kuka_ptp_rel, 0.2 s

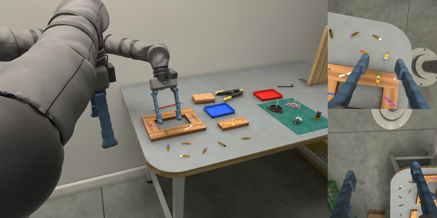R joints 103 38 -84 121 -114 119 -146, 400 -115 284, 0 0 -100, -19 98 0, 124. L joints 79 36 -85 76 -97 78 -74, 632 115 116, 3 -50 -87, -100 -6 0, 60. Camera 436 -597 607, 20 83 -52, 97 -25 -2

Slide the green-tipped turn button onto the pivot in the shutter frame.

L: PTP_REL {A1 0.27, A2 0.03, A3 0.02, A4 0.24, A5 -0.02, A6 0.20, A7 0.24}
